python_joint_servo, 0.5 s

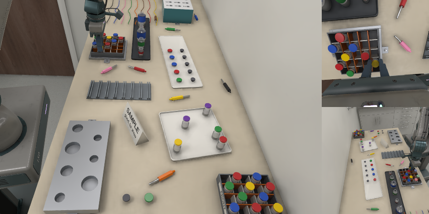R joints -37 29 16 104 -11 48 68, 381 378 49, 0 0 -100, -17 -99 0, 20. Torso joints 477. Camera 404 -495 587, 20 66 -72, 97 -22 7
arm.servo_j([-0.645, 0.512, 0.286, 1.824, -0.187, 0.833, 1.190])
arm.gripper.move(0.020)
torso.move(0.477)

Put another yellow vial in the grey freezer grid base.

arm.servo_j([-0.645, 0.518, 0.286, 1.823, -0.186, 0.834, 1.189])
arm.gripper.move(0.030)
